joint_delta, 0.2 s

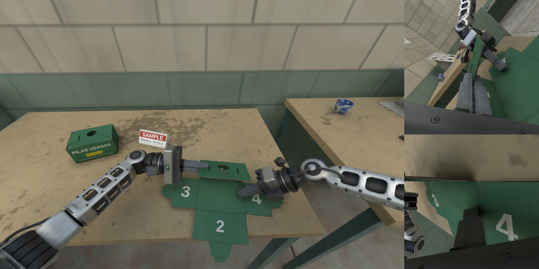R joints 60 54 -92 100 -61 37 17, 399 -98 16, 1 77 -64, 0 -64 -77, 0. L joints 21 27 -32 84 123 -65 25, 428 30 96, 0 -100 -1, -43 1 -90, 1. Torso joints 408. Base. Camera 124 8 489, 76 7 -65, 9 -100 0

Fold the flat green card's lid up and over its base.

R500496497499497500503500 L447490529531471494322501 B500500500
